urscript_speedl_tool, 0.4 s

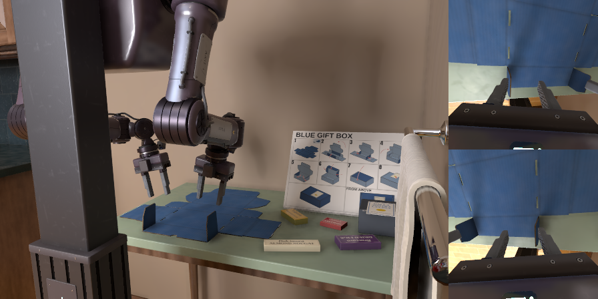R -55 332 1068, -19 98 9, 89 21 -41, 56. L -222 332 1144, 19 98 -9, 89 -21 -41, 56. Base. Camera 1226, -1 17 99, 100 3 0

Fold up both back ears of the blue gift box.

speedl(in_tool([0.234, 0.118, -0.010, -0.22, -0.01, 0.01]), a=5) # right
rq_move(124) # right
speedl(in_tool([0.233, -0.118, -0.010, 0.22, 0.01, 0.00]), a=5) # left
rq_move(126) # left
set_base([0.000, 0.000, 0.000])
